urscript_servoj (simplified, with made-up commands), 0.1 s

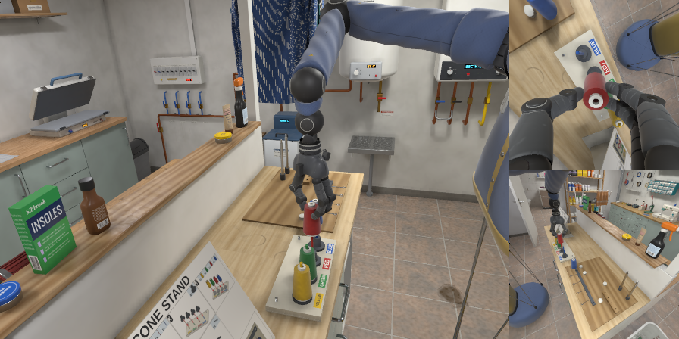R joints 103 32 -115 127 -70 -1 33, 572 -114 1077, -1 0 -100, -86 50 0, 33, tips 0 -28 177, 15 27 178, -15 28 178. Torso joints 886. Base. Camera 376 784 1600, 35 -85 -39, -94 -35 -7
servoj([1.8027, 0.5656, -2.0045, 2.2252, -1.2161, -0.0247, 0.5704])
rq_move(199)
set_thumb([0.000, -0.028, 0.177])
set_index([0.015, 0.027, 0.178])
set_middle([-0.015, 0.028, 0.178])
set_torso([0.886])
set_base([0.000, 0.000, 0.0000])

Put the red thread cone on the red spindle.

servoj([1.7563, 0.5576, -2.0257, 2.2042, -1.1975, -0.0767, 0.5541])
rq_move(224)
set_thumb([0.000, -0.021, 0.174])
set_index([0.015, 0.023, 0.176])
set_middle([-0.015, 0.021, 0.177])
